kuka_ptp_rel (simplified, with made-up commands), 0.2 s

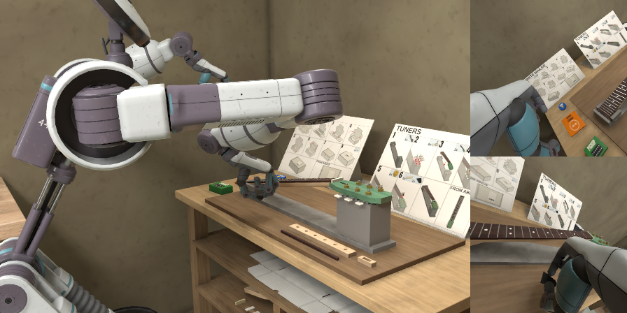R joints 121 12 -111 124 52 -104 139, 556 84 83, 10 -4 -99, 90 -42 10, 7, tips 24 38 133, 27 74 136, 9 55 79. L joints 149 96 -98 121 83 -77 26, 561 515 353, 0 0 -100, -100 0 0, 41, tips 21 -16 147, 22 -101 148, 9 -54 93. Torso joints 425. Base. Camera -19 -1274 566, 33 92 -23, 94 -35 -4

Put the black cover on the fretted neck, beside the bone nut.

R: PTP_REL {A1 2.77, A2 2.89, A3 0.25, A4 1.56, A5 0.26, A6 2.25, A7 -3.36}
R: GRIP(0.0)
L: PTP_REL {A1 0.04, A2 0.05, A3 0.05, A4 -0.05, A5 0.07, A6 -0.02, A7 -0.10}
L: GRIP(40.7)
